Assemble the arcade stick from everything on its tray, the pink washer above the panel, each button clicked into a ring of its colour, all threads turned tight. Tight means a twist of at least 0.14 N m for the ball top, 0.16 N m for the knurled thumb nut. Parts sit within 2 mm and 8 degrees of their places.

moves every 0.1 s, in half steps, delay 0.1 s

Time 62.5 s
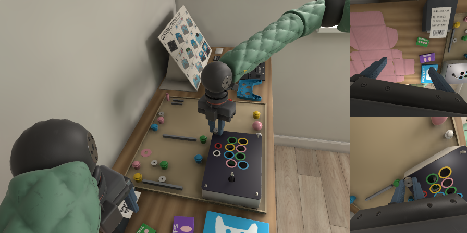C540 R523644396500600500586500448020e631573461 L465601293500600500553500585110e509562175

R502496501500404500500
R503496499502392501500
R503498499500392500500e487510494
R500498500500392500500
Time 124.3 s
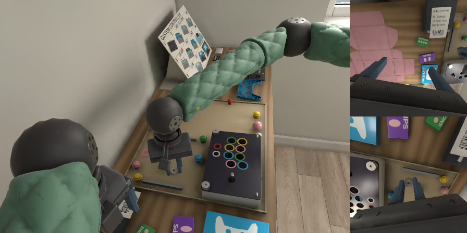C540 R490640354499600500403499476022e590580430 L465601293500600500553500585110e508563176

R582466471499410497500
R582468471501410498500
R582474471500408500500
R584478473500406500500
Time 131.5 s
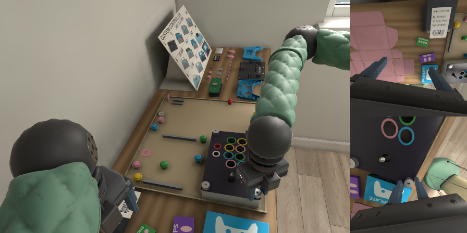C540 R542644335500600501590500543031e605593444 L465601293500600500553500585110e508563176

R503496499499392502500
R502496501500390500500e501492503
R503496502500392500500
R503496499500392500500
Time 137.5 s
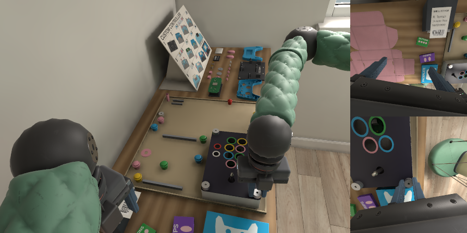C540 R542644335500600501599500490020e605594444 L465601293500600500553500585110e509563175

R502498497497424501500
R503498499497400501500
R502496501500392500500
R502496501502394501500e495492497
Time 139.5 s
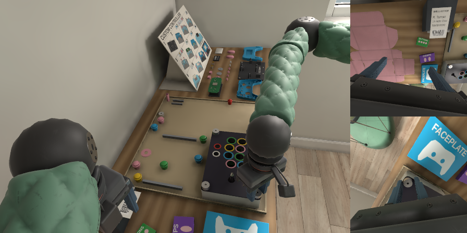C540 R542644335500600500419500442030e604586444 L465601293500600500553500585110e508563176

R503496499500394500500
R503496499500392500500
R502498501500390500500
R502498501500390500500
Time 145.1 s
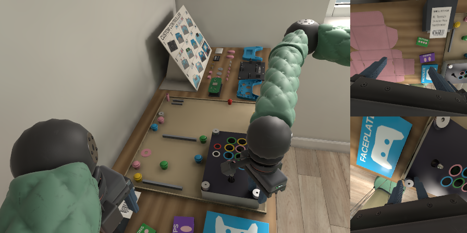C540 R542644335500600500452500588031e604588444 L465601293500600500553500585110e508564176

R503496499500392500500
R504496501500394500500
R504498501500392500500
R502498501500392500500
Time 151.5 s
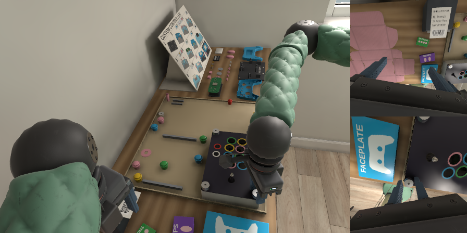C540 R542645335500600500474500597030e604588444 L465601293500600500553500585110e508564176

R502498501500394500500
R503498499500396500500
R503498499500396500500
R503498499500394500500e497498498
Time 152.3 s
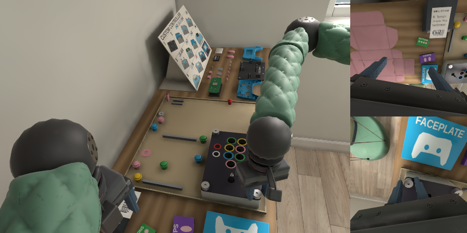C540 R542645335500600500404500471030e604586444 L465601293500600500553500585110e508565176

R502496501500394500500e497496498
R503498499500392500500
R503496499500394500500
R503496499500394500500
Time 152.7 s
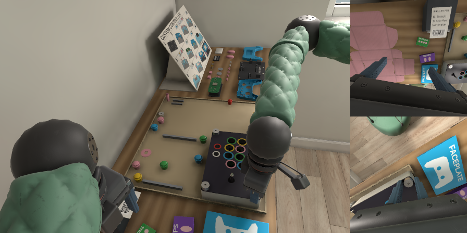C540 R542645335500600500455500411030e604585444 L465602293500600500553500585110e508565176

R502498501500396500500e498498499
R502498501500394500500
R503498499500396500500
R504500501500422500500
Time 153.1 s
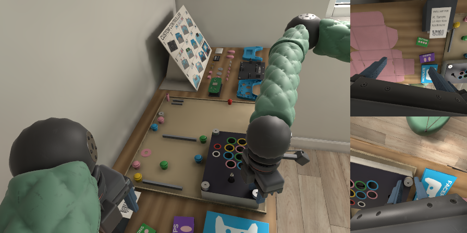C540 R542644335500600500533500405030e604584444 L465601293500600500553500585110e508564176

R502496501500466500500
hold
hold
R503498499500504500469
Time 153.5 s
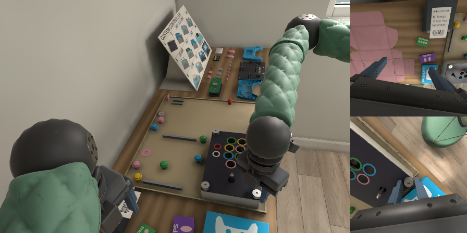C540 R542645335500600500564500423030e604584444 L465601293500600500553500585110e508564176

R503498499500522500500
R504498501500544500500
R504496501499574502500
R503496499499596502500
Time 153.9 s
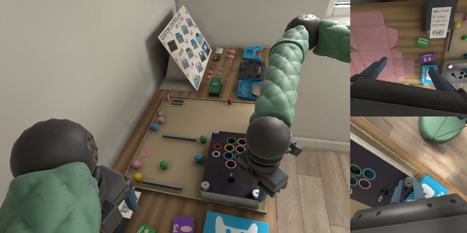C540 R542645335500600500550500413021e604585444 L465601293500600500553500585110e508564176

R503496499500604500500e497506498
R503498499500606500500
R503498499500606500500
R503498499500606500500e497506498
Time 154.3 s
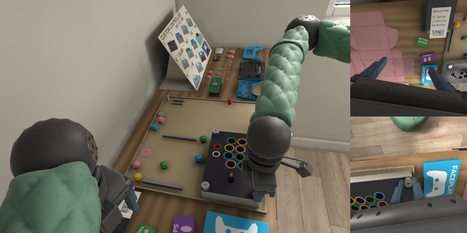C540 R542645335500600500475500403021e604585444 L465601293500600500553500585110e508564176

R503498499500606500500
R503498499500606500500
R501498498500606500500
R501498498499608502500
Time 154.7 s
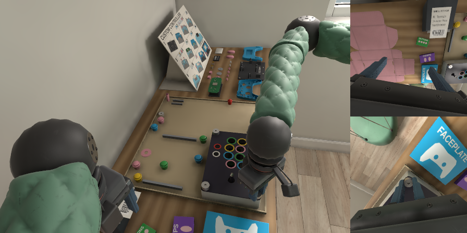C540 R542645335500600500413500451021e604586444 L465601293500600500553500585110e508565176

R501498498499606502500
R501498498499608502500e498506499
R501496498499606502500
R501496498499606502500
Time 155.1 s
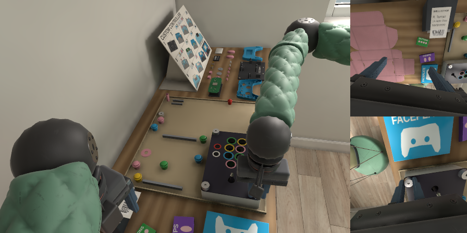C540 R542645335500600500404500529021e604587444 L465601293500600500553500585110e508565176

R501498498499604502500
R501498498499606502500
R501496498499606502500
R501496498500606500500
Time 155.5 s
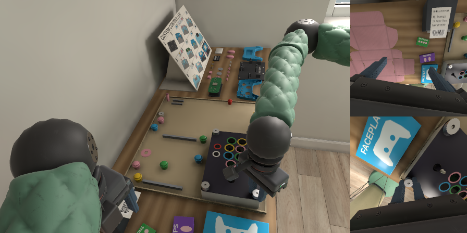C540 R542645335500600500455500589021e604588444 L465601293500600500553500585110e508565176

R501496498500608500500
R503496499499608502500e498508496
R504498498499608502500
R503498499500608500500
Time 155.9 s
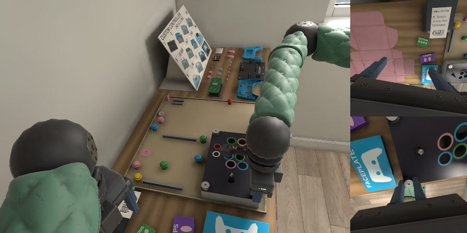C540 R542645335500600500533500594023e604590444 L465601293500600500553500585110e508565176

R501498498500606500500
R500498500500604500500e498512499
R501498498499570502500
R501496498499528502500
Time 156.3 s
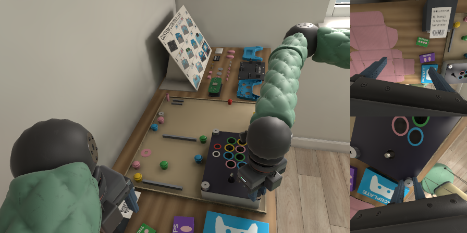C540 R542645335500600500591500541023e604591444 L465601293500600500553500585110e508564176

hold
hold
R503496499500520500500
R503496499500538500500
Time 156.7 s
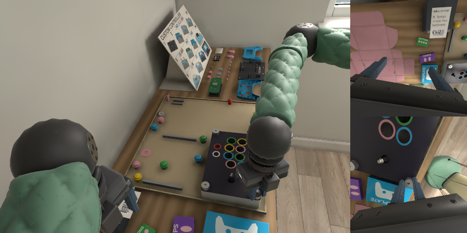C540 R542645335500600500596500529021e604591444 L465601293500600500553500585110e508564176

R502496501500528500500
hold
hold
R502496501500502500510
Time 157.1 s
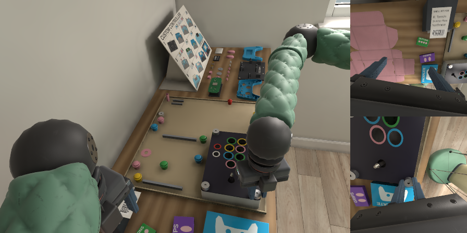C540 R542645334500600500599500512021e604592444 L465601293500600500552500585110e508564176

hold
hold
hold
hold
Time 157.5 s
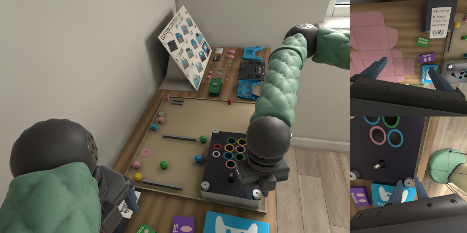C540 R542645335500600500599500511031e604592444 L465601293500600500553500585110e508564176

R504488501
R504474501
R501456503499496502500
R495444511499486502500
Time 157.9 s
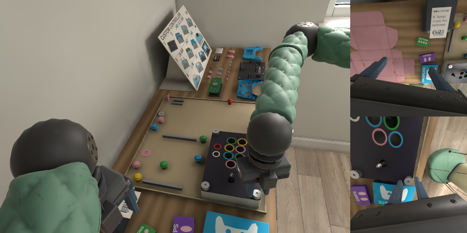C540 R542641335500600500599500511031e604591444 L465601293500600500553500585110e508564176

R477448538500460500500
R462458563500434500500
R454472575500420500500
R452484578500416500500e520492516
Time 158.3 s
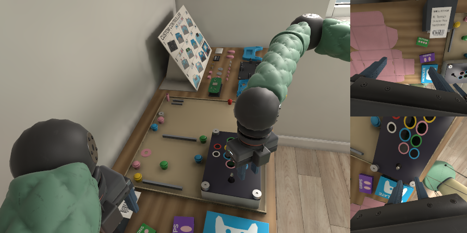C540 R535631345500600500588500547031e608585447 L465601293500600500553500585110e508564176

R452496578502414501500
R450502577502412501500
R452508578500414500500
R452508578499414502500
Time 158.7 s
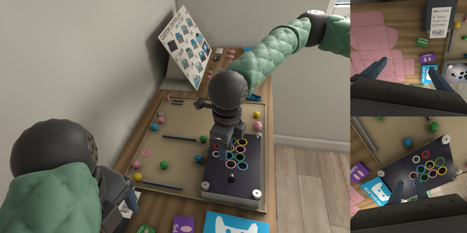C540 R524631362501600500541500591031e613584450 L465601293500600500552500585110e508565176

R450510580501412503500
R450510580502414501500
R452510578502414501500
R450510577499414502500
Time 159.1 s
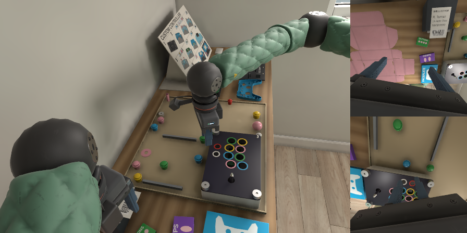C540 R512634380501600500477500597031e615586452 L465601293500600500553500585110e508565176

R449510579499412502500
R452510578502414501500
R452510578502412501500
R452510578502412501500e477500484
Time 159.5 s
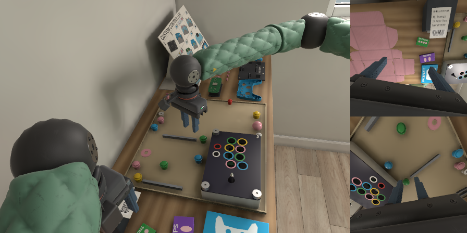C540 R501637397500600500422500562031e615587452 L465601293500600500553500585110e508565176

R453510577501416503500
R453508577499416502500
R451508576500414500500
R452510574502416501500
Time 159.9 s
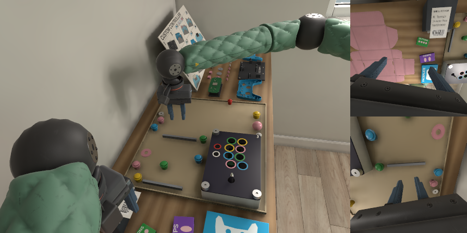C540 R489639414500600499400500503031e612587450 L465601293500600500553500585110e509565176

R454510575502416501500
R454510575502416501500
R453510572501420503500
R460510562499430502500
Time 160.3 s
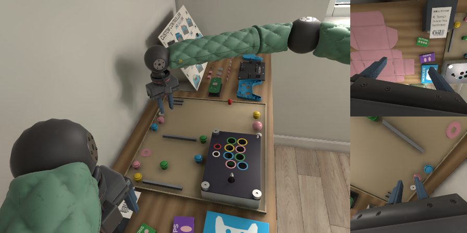C540 R478642431500600500418500443031e606587445 L465601293500600500553500585110e509565176

R469512549502444501500
R483512529502466501500
R494512513502484501500
R499508504502492501500
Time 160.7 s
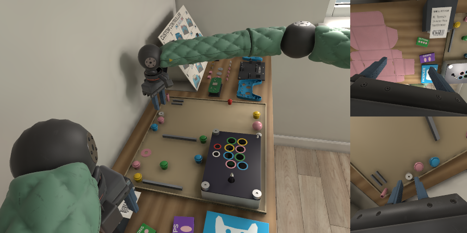C540 R472646441500600500442500418031e600588440 L465601293500600500553500585110e509565176

hold
R503500499
hold
hold
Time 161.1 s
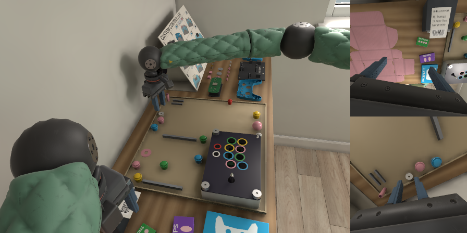C540 R472647441500600500445500417031e600589440 L465601293500600500553500585110e509565175

hold
R503506499
R502518497
R502526497
R501524498
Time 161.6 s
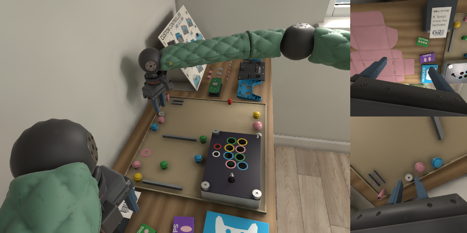C540 R472649440500600500444500417031e600590440 L465601293500600500553500585110e509565175

R503522499
R504522501
R504514501
R504508501
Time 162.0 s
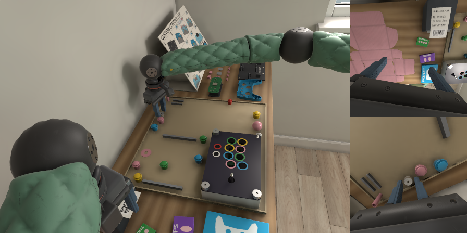C540 R472655440500600500445500417031e600593439 L465601293500600500553500585110e509565175

hold
R502498501
R502496501500500500469
R503498499
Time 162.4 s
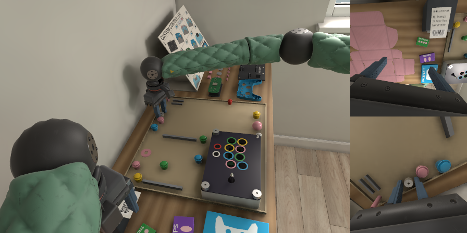C540 R472657440500600500444500417031e600593439 L465601293500600500553500585110e509565175

hold
hold
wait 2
R503486499
R506474499
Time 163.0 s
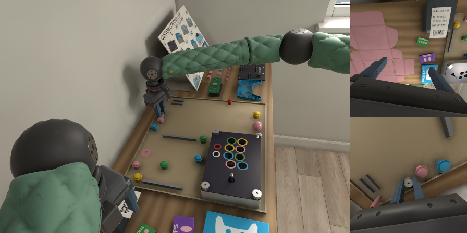C540 R472657440500600500444500417022e599593439 L465601293500600500553500585110e509565176

R518462491499494502500
R535460480499488502500
R556466468500482500500
R574472456498476499500
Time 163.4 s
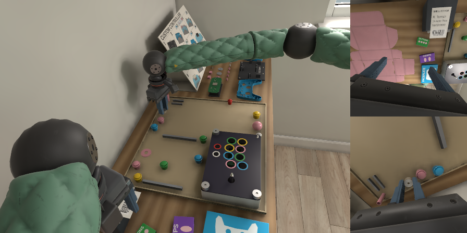C540 R477649437499600500450500414022e603591443 L465601293500600500553500585110e509565176

R583478450498472499500
R585478449498470499500
R584478448498472499500
R584478448498472499500
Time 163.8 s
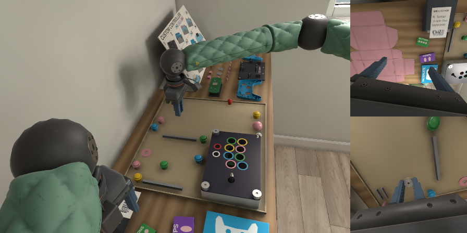C540 R494645426499600500469500405022e617589453 L465601293500600500553500585110e509565175

R583480450501472498500
R583480450501472498500e539492521
R583480450498472499500
R583482450498470499500
